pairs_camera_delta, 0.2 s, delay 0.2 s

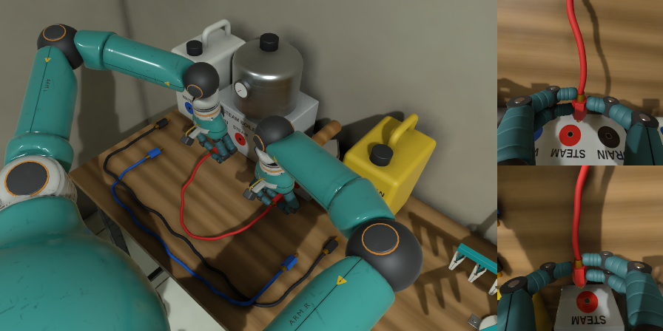R 60 87 908, 6 61 79, -73 -51 45, 11, tips 0 -17 129, 12 9 130, -12 14 130. L -83 -31 989, 5 60 80, -75 -51 43, 11, tips 0 15 129, 12 -10 131, -12 -15 130. Base. Camera 762, 3 -67 -74

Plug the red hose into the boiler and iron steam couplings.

R: position x=+6 y=-9 z=+15 rotation rx=+0.2 ry=+0.2 rz=+0.2 grip=-11 thumb thumb_x=+0 thumb_y=+20 thumb_z=-14 index index_x=+0 index_y=-17 index_z=-11 middle middle_x=+0 middle_y=-17 middle_z=-10 | L: position x=+19 y=-4 z=+9 rotation rx=+0.0 ry=+0.1 rz=+0.2 grip=-11 thumb thumb_x=+0 thumb_y=-20 thumb_z=-14 index index_x=+0 index_y=+18 index_z=-11 middle middle_x=+0 middle_y=+18 middle_z=-10
